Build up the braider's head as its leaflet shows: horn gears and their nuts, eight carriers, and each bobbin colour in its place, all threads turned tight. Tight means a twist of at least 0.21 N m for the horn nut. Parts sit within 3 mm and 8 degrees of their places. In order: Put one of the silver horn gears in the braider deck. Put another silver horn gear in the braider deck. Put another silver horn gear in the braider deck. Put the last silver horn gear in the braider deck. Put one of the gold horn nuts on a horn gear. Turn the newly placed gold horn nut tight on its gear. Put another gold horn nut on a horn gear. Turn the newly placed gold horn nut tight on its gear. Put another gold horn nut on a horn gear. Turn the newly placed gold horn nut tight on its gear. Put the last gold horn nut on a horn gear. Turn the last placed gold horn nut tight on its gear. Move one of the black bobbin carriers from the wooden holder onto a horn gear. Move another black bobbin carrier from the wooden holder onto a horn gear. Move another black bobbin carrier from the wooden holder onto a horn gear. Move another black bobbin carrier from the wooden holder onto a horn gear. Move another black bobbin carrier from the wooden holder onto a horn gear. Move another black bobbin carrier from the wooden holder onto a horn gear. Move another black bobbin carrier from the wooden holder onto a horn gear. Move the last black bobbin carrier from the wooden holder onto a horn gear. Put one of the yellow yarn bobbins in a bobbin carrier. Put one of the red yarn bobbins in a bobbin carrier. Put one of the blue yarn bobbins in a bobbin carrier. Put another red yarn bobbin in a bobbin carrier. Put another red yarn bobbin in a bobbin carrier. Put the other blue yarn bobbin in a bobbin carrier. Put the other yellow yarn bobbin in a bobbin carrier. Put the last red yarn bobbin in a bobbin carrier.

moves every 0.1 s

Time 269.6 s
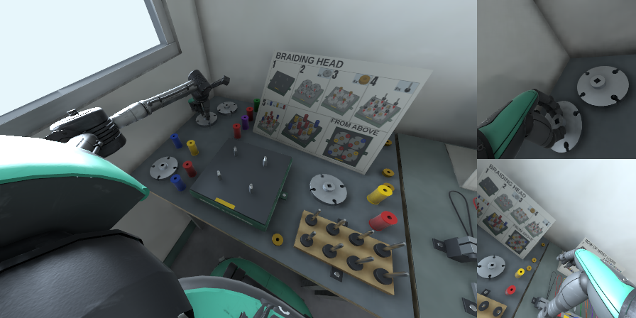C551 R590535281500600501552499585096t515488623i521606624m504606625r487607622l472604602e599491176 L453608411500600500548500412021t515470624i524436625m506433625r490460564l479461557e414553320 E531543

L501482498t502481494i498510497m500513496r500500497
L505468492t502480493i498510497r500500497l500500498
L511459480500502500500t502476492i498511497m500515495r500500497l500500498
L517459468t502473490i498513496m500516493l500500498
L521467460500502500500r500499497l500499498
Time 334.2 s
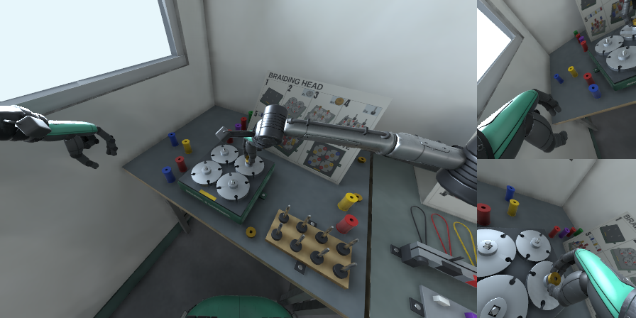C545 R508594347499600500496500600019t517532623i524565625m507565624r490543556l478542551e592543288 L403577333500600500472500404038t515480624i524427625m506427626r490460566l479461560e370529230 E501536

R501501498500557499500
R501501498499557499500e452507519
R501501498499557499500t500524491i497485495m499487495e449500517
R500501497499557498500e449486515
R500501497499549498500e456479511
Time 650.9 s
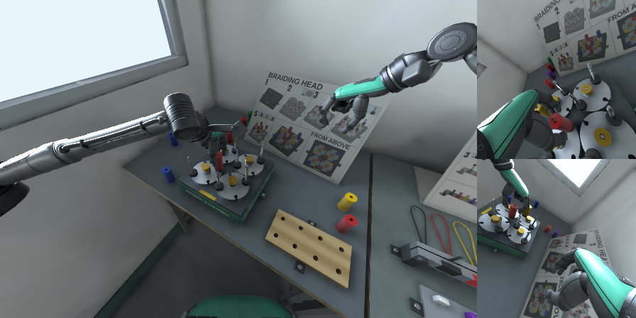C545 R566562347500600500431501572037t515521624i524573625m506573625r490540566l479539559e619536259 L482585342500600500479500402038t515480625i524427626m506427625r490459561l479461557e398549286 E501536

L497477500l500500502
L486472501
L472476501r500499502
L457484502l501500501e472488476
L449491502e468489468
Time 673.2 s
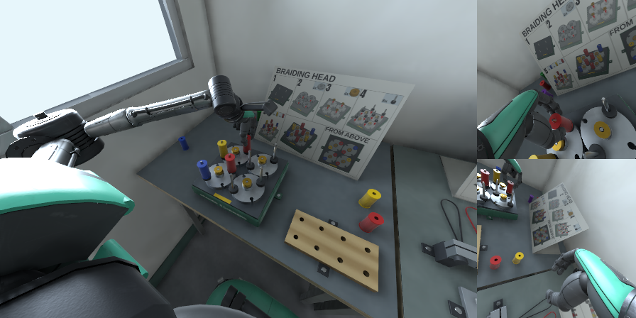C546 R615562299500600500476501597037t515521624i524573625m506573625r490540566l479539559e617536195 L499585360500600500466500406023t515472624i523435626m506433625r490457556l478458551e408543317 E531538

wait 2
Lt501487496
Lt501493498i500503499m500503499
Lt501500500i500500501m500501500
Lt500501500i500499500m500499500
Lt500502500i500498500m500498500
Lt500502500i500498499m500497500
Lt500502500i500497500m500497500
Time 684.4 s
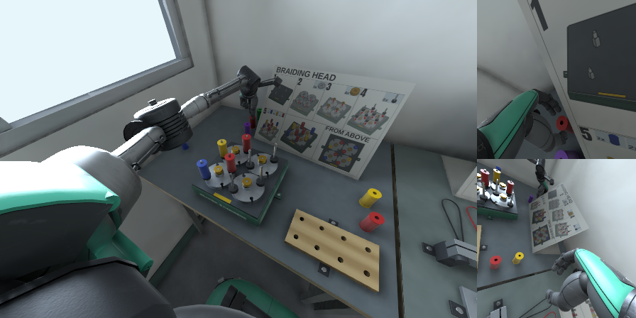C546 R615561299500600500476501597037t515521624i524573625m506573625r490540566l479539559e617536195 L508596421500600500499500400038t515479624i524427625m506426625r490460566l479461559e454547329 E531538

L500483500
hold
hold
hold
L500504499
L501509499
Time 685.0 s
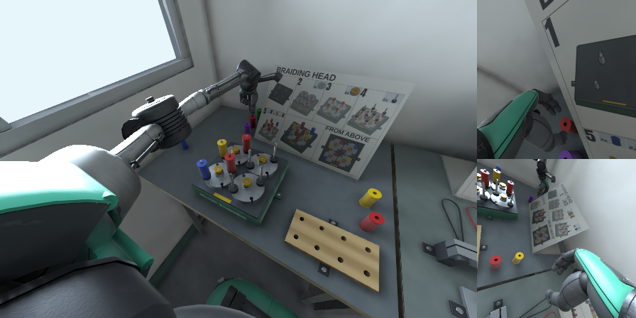C546 R615561299500600500476501597037t515521624i524573625m506573625r490540566l479539559e617536195 L508594421500600500499500400038t515479624i524427625m506426625r490460566l479461559e454546330 E531538

L500514499
L500516500
L499518500
L500517500
L500512500
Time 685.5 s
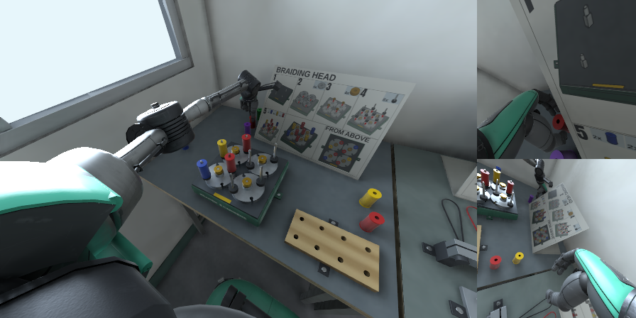C546 R615561299500600500476501597037t515521624i524573625m506573625r490540566l479539559e617536195 L508601421500600500499500400038t515479624i524427625m506426625r490460566l479461559e455549329 E531538

L500507499
hold
hold
hold
L500489500
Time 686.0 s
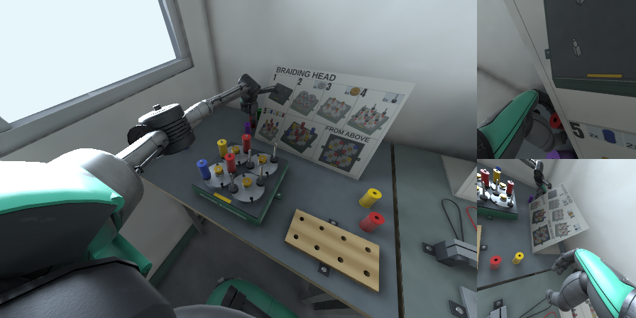C546 R615561299500600500476501597037t515521624i524573625m506573625r490540566l479539559e617536195 L508604421500600500499500400038t515479624i524427625m506426625r490460566l479461559e455550329 E531538

L500479500e497489502
L500472500e496486503
L499475500
L500484500
hold
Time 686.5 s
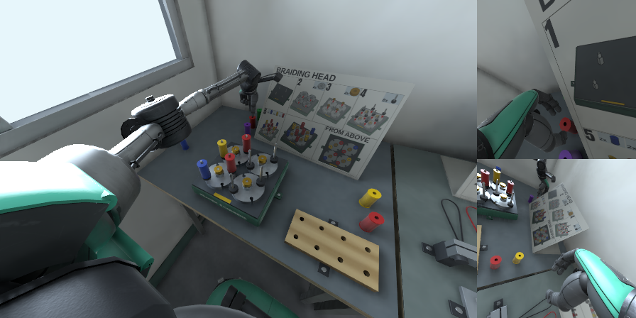C546 R615562299500600500476501597037t515521624i524573625m506573625r490540566l479539559e617536195 L508593421500600500499500400038t515479624i524427625m506426625r490460566l479461559e454545330 E531538

hold
hold
hold
L500504499
L499510499
L499515500
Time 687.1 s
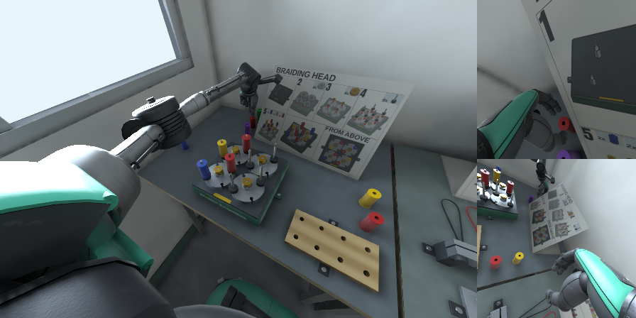C546 R615562299500600500476500597037t515521624i524573625m506573625r490540566l479539559e617536195 L508596421500600500499500400038t515479624i524427625m506426625r490460566l479461559e454546330 E531538

L499516500
L500517500
L500516500
L500512500
L500507500
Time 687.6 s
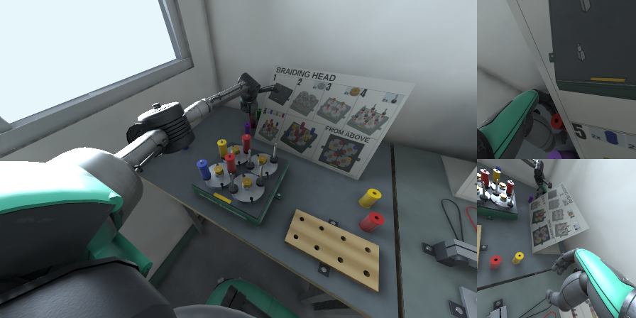C546 R615562299500600500476501597037t515521624i524573625m506573625r490540566l479539559e617536195 L508603421500600500499500400038t515479624i524427625m506426625r490460566l479461559e455549329 E531538

hold
hold
hold
L500489499
L500479500
L500472500
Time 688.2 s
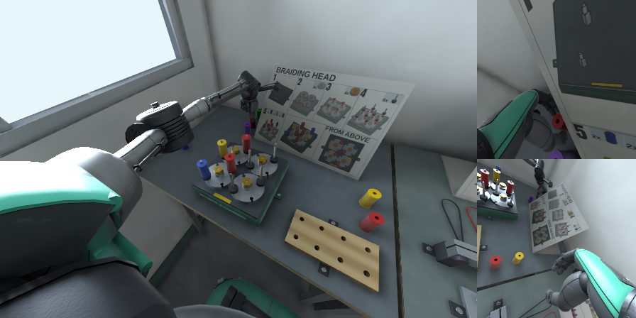C546 R615562299500600499476501597037t515521624i524573625m506573625r490540566l479539559e617536195 L508600421500600500499500400038t515479624i524427625m506426625r490460566l479461559e454548329 E531538

L499475500
L500483500
hold
hold
hold
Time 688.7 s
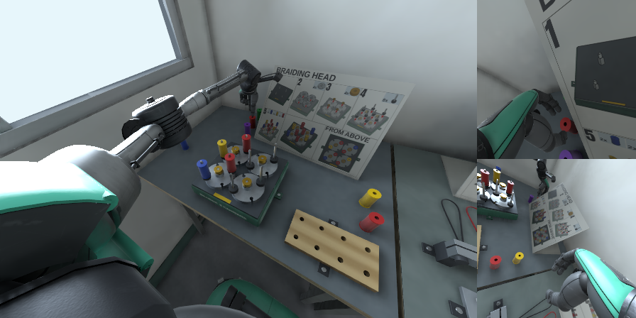C546 R615562299500600499476501597037t515521624i524573625m506573625r490540566l479539559e617536195 L508593421500600500499500400038t515479624i524427625m506426625r490460566l479461559e454546330 E531538

L500505499
L500510499
L500514500
L500516500500501500500
L500518499
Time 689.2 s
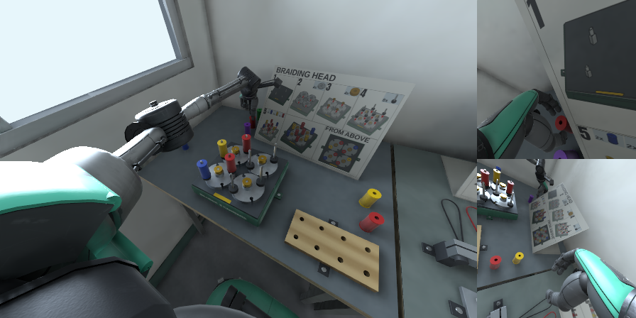C546 R615562299500600500476501597037t515521624i524573625m506573625r490540566l479539559e617536195 L508599421500600500498500400038t515479624i524427625m506426625r490460566l479461559e455548329 E531538

L500517500
L500511500
L499507500
hold
hold
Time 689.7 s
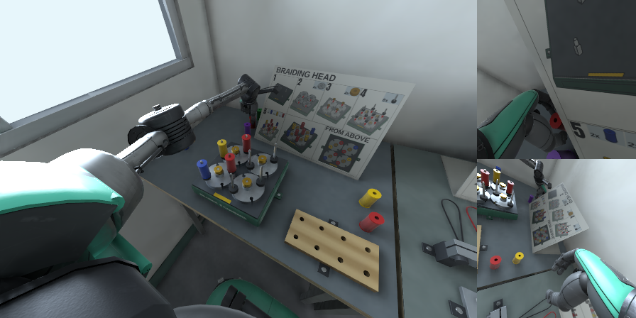C546 R615562299500600500476501597037t515521624i524573625m506573625r490540566l479539559e617536195 L508604421500600500498500400038t515479624i524427625m506426625r490460566l479461559e455550329 E531538

hold
L500489500
L500479500e496489503
L500472500
L499475499
L501484499
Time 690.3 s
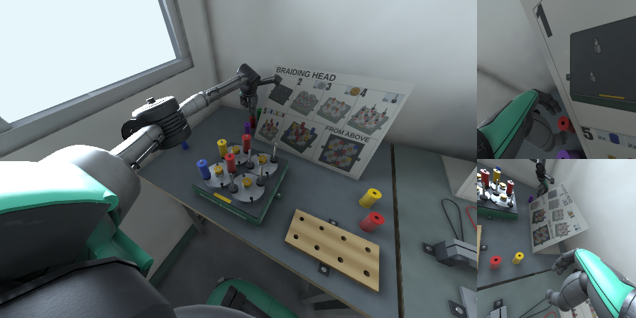C546 R615562299500600500476501597037t515521624i524573625m506573625r490540566l479539559e617536195 L508595421500600500498500400038t515479624i524427625m506426625r490460566l479461559e453546330 E531538

L500493500
hold
hold
L499505500
L499510500
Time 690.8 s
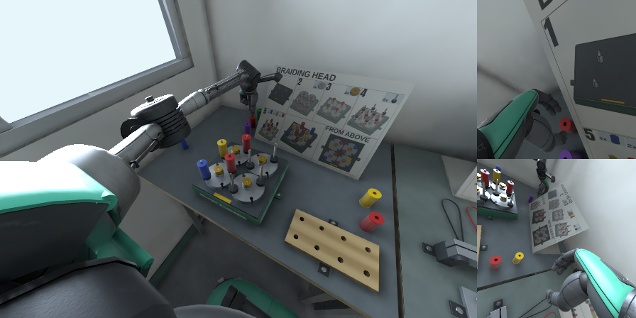C546 R615562299500600500476501597037t515521624i524573625m506573625r490540566l479539559e617536195 L508594421500600500498500400038t515479624i524427625m506426625r490460566l479461559e454545330 E531538

L500515500
L500516500
L500517500
L500517500
L500512499
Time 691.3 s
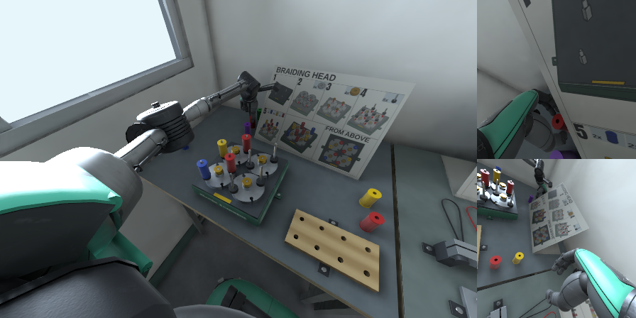C546 R615562299500600500476501597037t515521624i524573625m506573625r490540566l479539559e617536195 L508602421500600500498500400038t515479624i524427625m506426625r490460566l479461559e455549329 E531538

L500506499
L499502500
L499501500
hold
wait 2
Lt500495500i500505500m500506500
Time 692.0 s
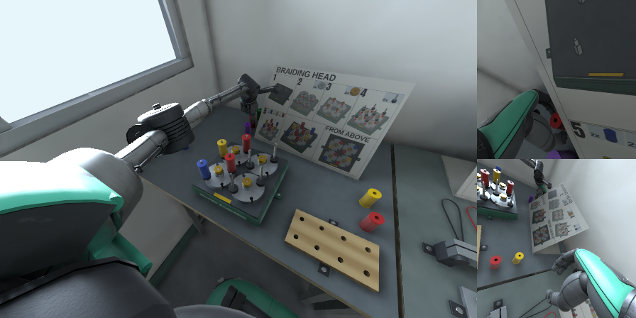C546 R615562299500600500476501597037t515521624i524573625m506573625r490540566l479539559e617536195 L508604421500600500498500400037t515479624i524427625m506426625r490460566l479461559e455550329 E531538

Lt500490500i500510500m500510500
Lt500493499i500503499m500503499r500500499
Lt500501500i500501500m500501500r500501500
Lt500495499i499503500m500504499
Lt501484496i499510498m499511497r500500498l500500498
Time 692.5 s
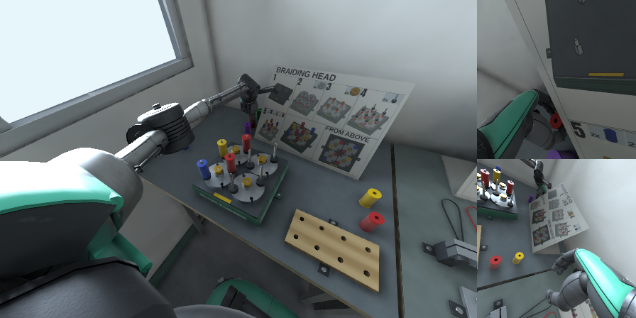C546 R615562299500600500476501597037t515521624i524573625m506573625r490540566l479539559e617536195 L508604421500600500498500400026t515474624i524433625m506433625r490460566l479461559e455550329 E531538

Lt503473491i498515496m499515495r500500497
Lt503471489i498514495m499514494r500500497l501500497
L500493500t503472490r500500497
L500481500t502473491r500500497l501500498
L500466498500502500500t502475491i499513496m500513495r500500497l500500498
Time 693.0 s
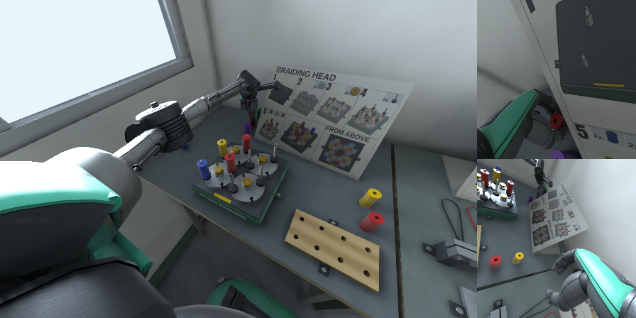C546 R615562299500600499476501597037t515521624i524573625m506573625r490540566l479539559e617536195 L508599421500600500498500400022t515472624i523435625m506434625r490460561l479461556e454549329 E531538

L499455494500504500500t502476492i499511497r500500497l500500498
L499449488500505500500t502478493i499510497m500511496l500500498e480481503
L498448482500506500500t502480493i498509497m500510496r500499497l500499498
L498453474499507500500t501481494l500499498
L497459465499507500500t501482495i499508498m500509497l500499498
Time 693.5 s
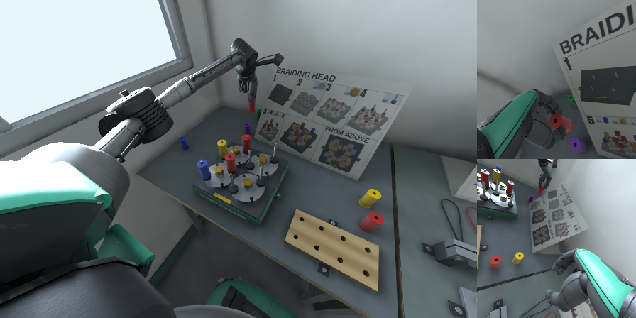C546 R615562299500600500476501597037t515521624i524573625m506573625r490540566l479539559e617536195 L507577414500600501489501401023t515472624i523435625m506434625r491460558l479460553e444541330 E531538

L497468457499508500500r499499499
L496476451499508500500i499509498m500510497l500499499
L496483448499508500500e465496492
L495487446499509500500r500498499e467495491
L495488446498509500500t502483495i499508498m499509496
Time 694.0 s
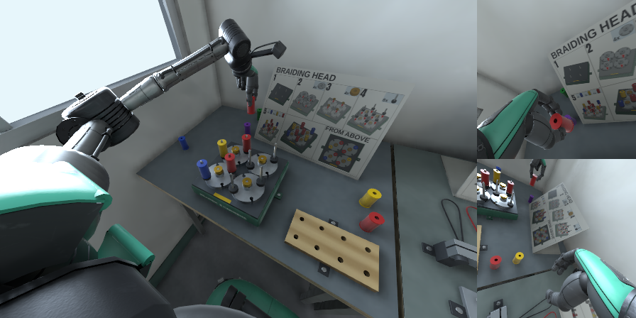C546 R615562299500600499476501597037t515521624i524573625m506573625r490540566l479539559e617536195 L505565388500600502474501403023t515473624i524435625m507434626r490458556l478458551e426539327 E531538

L496489446498509500500i499507498
L496488446498508500500t501484496
L495489445498508500500m500508497
L495489445499507500500t501483495
L496491445499507500500
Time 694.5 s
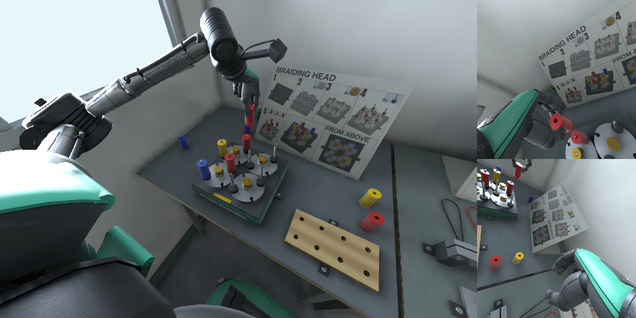C546 R615562299500600500476501597037t515521624i524573625m506573625r490540566l479539559e617536195 L502559361500600501462501408023t515473624i524435625m506434625r490457556l478458551e414538321 E531538

L496497447499507500500
L496506450498506500500e485496490
L497515460498504500500t502482495i499508498m499509497e487498491
L498520475499503500500e489500492
L499518489499502500500
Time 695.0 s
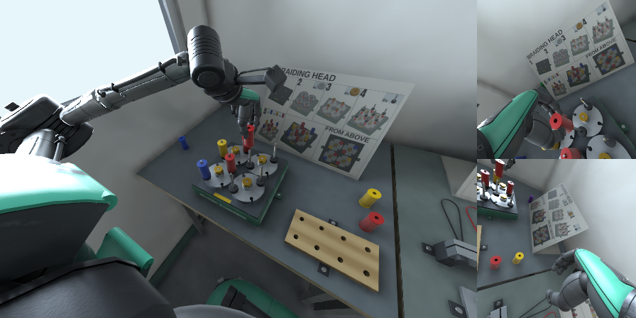C546 R615562299500600500476500597037t515521624i524573625m506573625r490540566l479539559e617536195 L500564342500600501455501411023t515473624i524435625m506434625r490457556l478458551e406537317 E531538

L500511496
hold
L500500500
hold
Lt501484495
hold
L500500500
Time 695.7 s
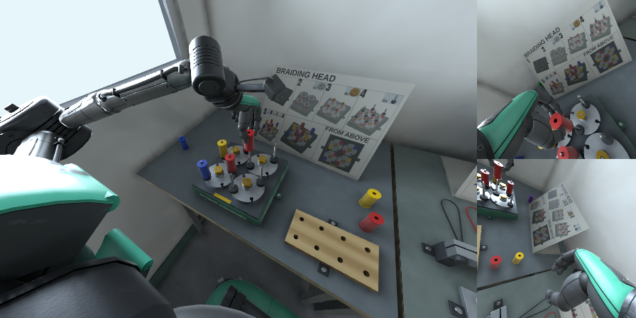C546 R615562299500600500476501597037t515521624i524573625m506573625r490540566l479539559e617536195 L501566342500600500454500411023t515473624i524435625m506434625r490457556l478458551e405537316 E531538

L501502500
L501504500t502482495
L501505500
L500506500
L500506499
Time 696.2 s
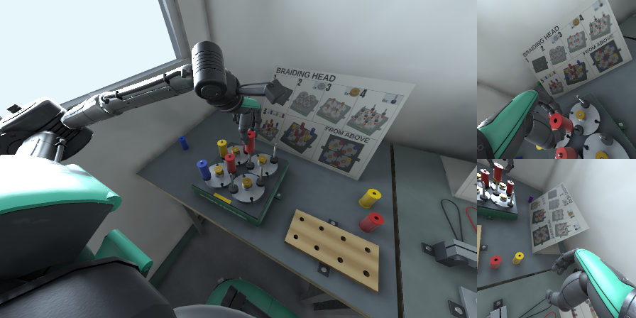C546 R615562299500600500476501597037t515521624i524573625m506573625r490540566l479539559e617536195 L501568342500600500454500411023t515473624i524435626m506434625r490457556l478458551e405538316 E531538

L500505499
L500505500
L500504500
hold
hold
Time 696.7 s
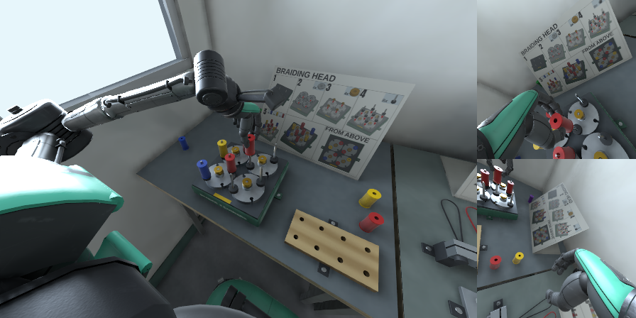C546 R615562299500600500476501597037t515521624i524573625m506573625r490540566l479539559e617536195 L501571342500600500454500411023t515473624i524435626m506434625r490457556l478458551e405538316 E531538

hold
L500508500
L500517500
L500522500
L500522500
L500521500
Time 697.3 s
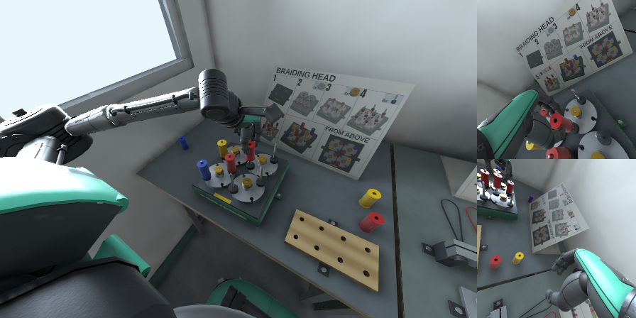C546 R615562299500600500476501597037t515521624i524573625m506573625r490540566l479539559e617536195 L501578342500600500454500411023t515473624i524435626m506434625r490457556l478458551e404540315 E531538

L500520500
L500515500
L500509500
hold
hold
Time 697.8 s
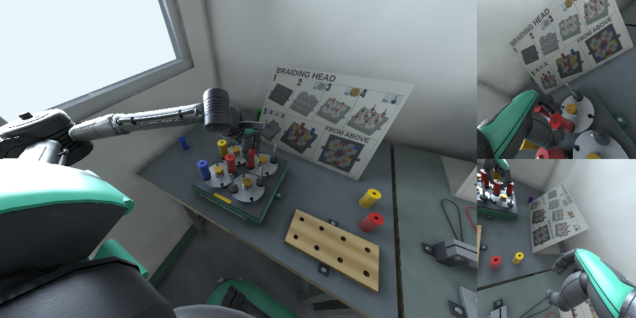C546 R615562299500600500476501597037t515521624i524573625m506573625r490540566l479539559e617536195 L501585342500600500454500411023t515473624i524435626m506434625r490457556l478458551e404542315 E531538

hold
Lt501491498i499505499m500505498
Lt500501500i500501500m500501500
Li500499500m500499500
Lt500501500i500498500m500498500
Lt500501500i500497500m500497500
Lt500502500i500497500m500497500
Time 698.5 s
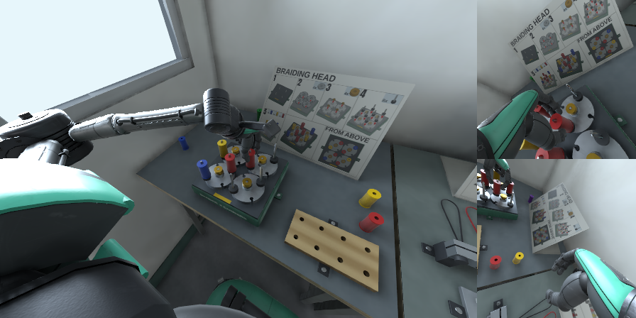C546 R615562299500600500476501597037t515521624i524573625m506573625r490540566l479539559e617536195 L501585342500600500454500411028t515475624i524433626m506432626r490457556l478458551e404542315 E531538

Lt500506500i500493500m500495500r500500503l500501501
Lt500505500r500501504l500502505
Lt501503500i500496500r500502507l500501504
Ll500501503
L499493500m501500500r500500503l500500502
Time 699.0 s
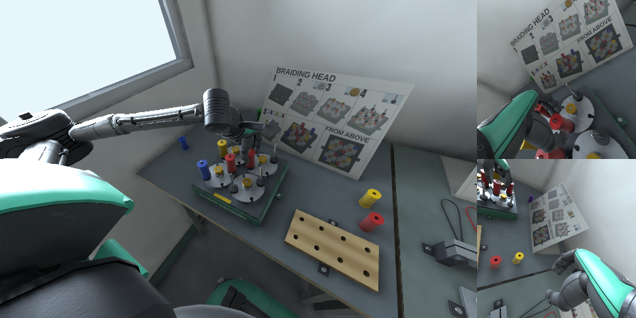C546 R615562299500600500476501597037t515521624i524573625m506573625r490540566l479539559e617536195 L501585342500600500454500411038t515480624i524426626m506427626r490459562l478460555e404542315 E531538

L499481500r500500502
L495470503r500500502l501500502
L488465509
L476471517r500500502l501500502
L463483525r500501501
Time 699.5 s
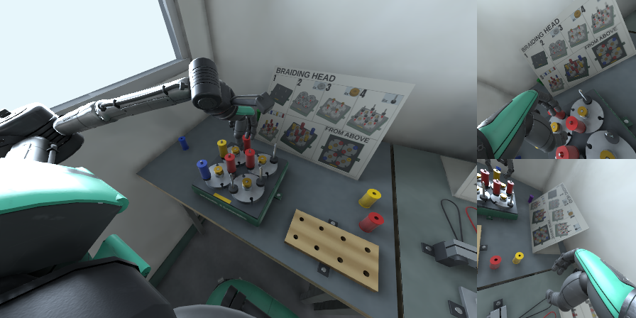C546 R615562299500600500476500597037t515521624i524573625m506573625r490540566l479539559e617536195 L496572345500600500454500411038t515480624i524426626m507427626r490459565l479460558e401538312 E531538

L455497529
L453506531l500501501
L453511531
L454513531
L454514531
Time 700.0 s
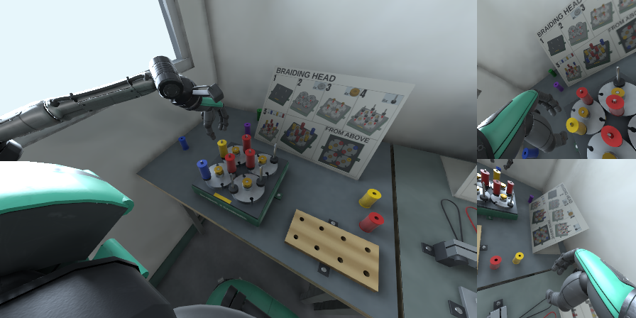C546 R615562299500600500476500597037t515521624i524573625m506573625r490540566l479539559e617536195 L474574361500600500454500411038t515480624i524426626m507427626r490460566l479461559e388531297 E531538

L454514531e489496482
L454514531
L454513531
L453515530
L454514530
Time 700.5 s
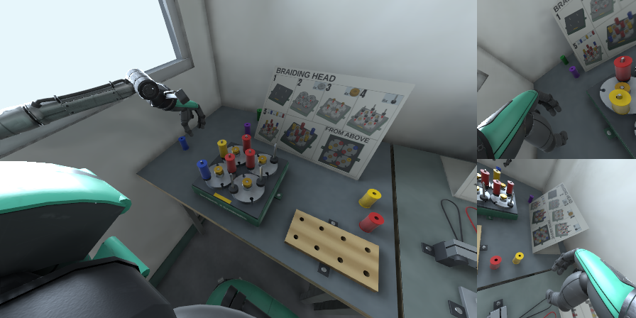C546 R615562299500600500476500597037t515521624i524573625m506573625r490540566l479539559e617536195 L451582376500600500454500411038t515480624i524426626m507427626r490460566l479461559e384529291 E531538

L455516530
L457518529
L464520524
L474520517
L485516509
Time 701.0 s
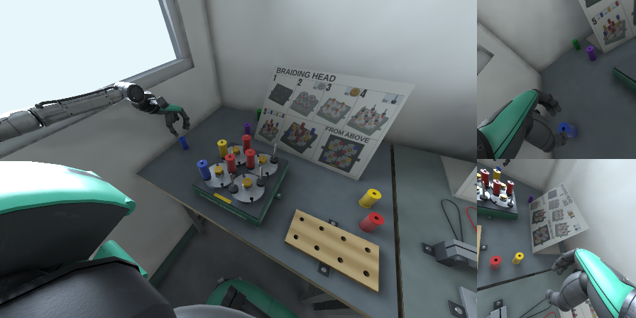C546 R615562299500600500476501597037t515521624i524573625m506573625r490540566l479539559e617536195 L433590388500600499454500411038t515480624i524426626m507427626r490460566l479461559e385530293 E531538

hold
hold
L500499500
hold
L500501500
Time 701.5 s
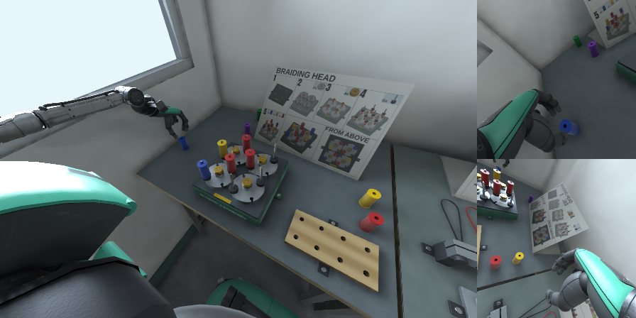C546 R615562299500600500476501597037t515521624i524573625m506573625r490540566l479539559e617536195 L430593390500600500454500411038t515480624i524426626m507427626r490460566l479461559e385531293 E531538

L498505500
L497509499
L497514499
L498516499
L499518500
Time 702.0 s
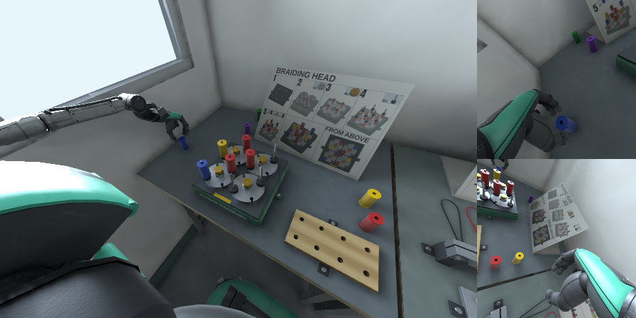C546 R615562299500600500476501597037t515521624i524573625m506573625r490540566l479539559e617536195 L429598390500600500454500411038t515480624i524426626m507427626r490460566l479461559e386531294 E531538

L500518500
L501513499
L501507500
hold
hold
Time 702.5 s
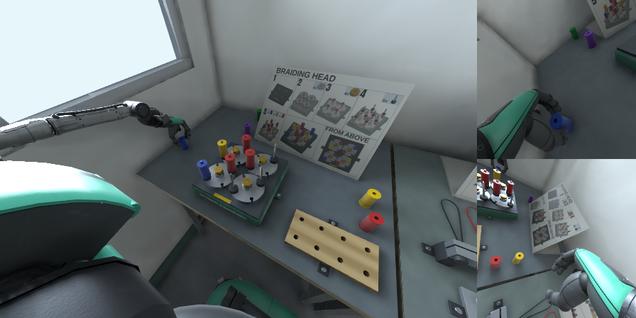C546 R615562299500600500476501597037t515521624i524573625m506573625r490540566l479539559e617536195 L429604390500600500454500411038t515480624i524426626m507427626r490460566l479461559e386532295 E531538

hold
Lt500498500i500504500m500503500
Lt500492500i500506500m500506500
Lt500490500i500506500
Lt500496500i500506500m500506500
Lt500501500i500503500m500502500
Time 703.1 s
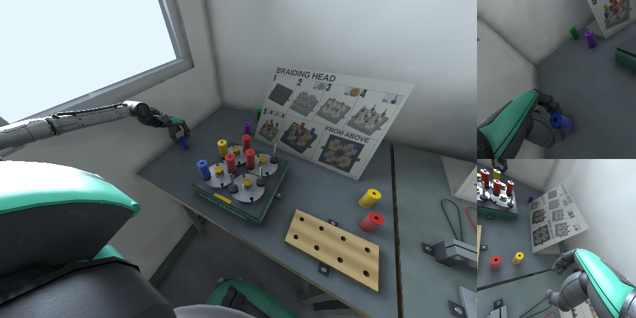C546 R615562299500600500476501597037t515521624i524573625m506573625r490540566l479539559e617536195 L429604390500600500454500411026t515474625i524432626m507432626r490460566l479461559e386532295 E531538

Lt501491497i499506498m499506497r500499499l500499499
Lt502478493i498509497m499509496r500500497l501500497
Lt503472490i498512496m499511495
L500498499t502473490i498512496m500512495r500500497l501499497
L500487499t501480494i499510497m500509497r500500497l501500497
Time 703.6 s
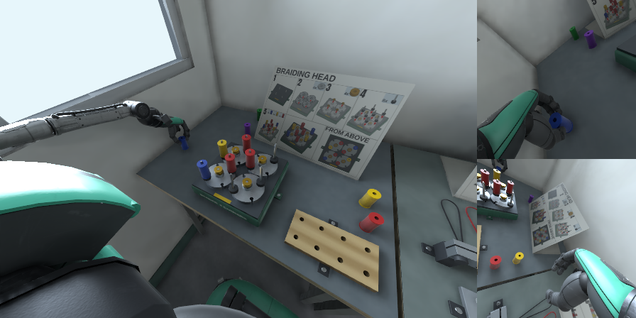C546 R615562299500600500476501597037t515521624i524573625m506573625r490540566l479539559e617536195 L429603390500600500454500411023t516472623i524435625m506434625r490460563l479460556e386532295 E531538

L502473499t501482495r500500497
L508459497r500500497l500500498
L516452493500501500500t501483495i499508498m500509497r500500497l500500498
L526453488500502500500t501482495
L534459484t501480494i498509497r500499498l500499498
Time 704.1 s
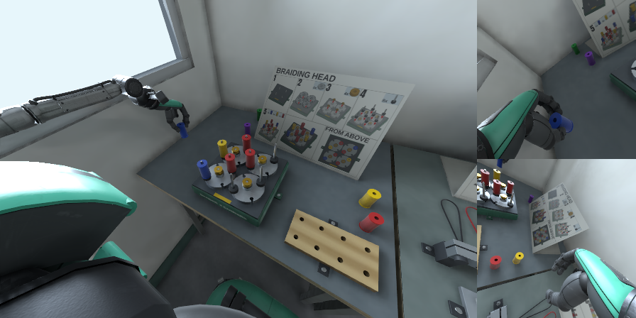C546 R615562299500600500476501597037t515521624i524573625m506573625r490540566l479539559e617536195 L437583386500600500452500412023t515472624i524435625m506434625r491460558l479461553e385529292 E531538

L542468481500502500500t502478493i498511497m499511496
L546476479499502500500
L549482478499502500500r499499499l500499499
L550484478499502500500
L551485477500503499500r499499499
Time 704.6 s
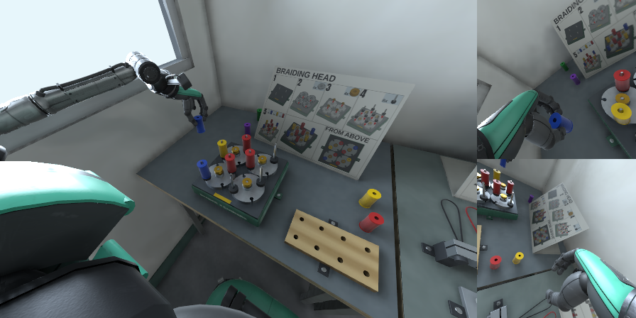C546 R615562299500600499476501597037t515521624i524573625m506573625r490540566l479539559e617536195 L457573377499600500450500413023t515472624i524435625m505434625r490459557l479459551e387530295 E531538

L551485477t502479494i498510497r500499499l500499500
L550486476500502500500
L550486476500502500500
L550486477500503500500t502481494m500510496r500499499
L550485477499503500500i499509497e527507530
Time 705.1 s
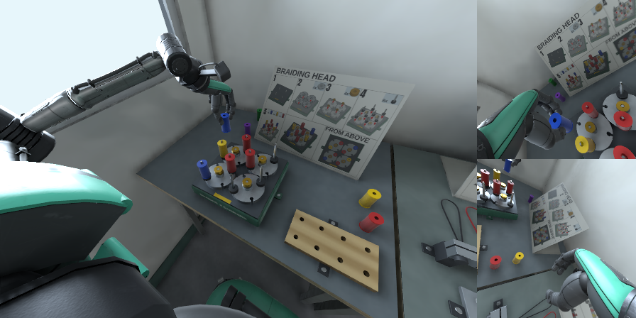C546 R615562299500600499476501597037t515521624i524573625m506573625r490540566l479539559e617536195 L485565364500600500446500416023t515472624i523435625m505434625r490458556l478458551e395535306 E531538

L550485477t501482494
L550485477500502500500m501509497
L551487476500502500500
L550490477500502500500t502480494
L548498478500502500500i498510497m499510496
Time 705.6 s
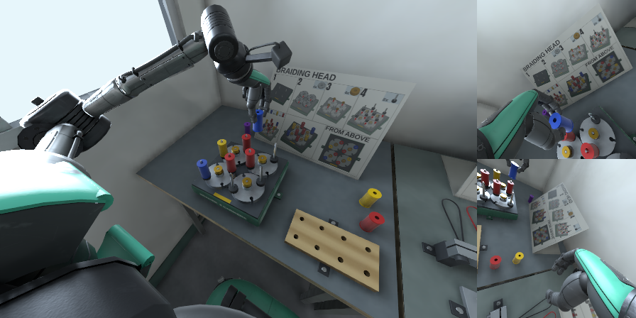C546 R615561298500600500476501597037t515521624i524573625m506573625r490540566l479539559e617535195 L508559353500600500444500417023t515472624i524435625m507434625r490457556l478458551e413537321 E531538

L543508480t501486496i499506498m499507497
L529516485500501500500
L516520492
L505515497t502485496i499508498m500508497
Lt502484495m500509497
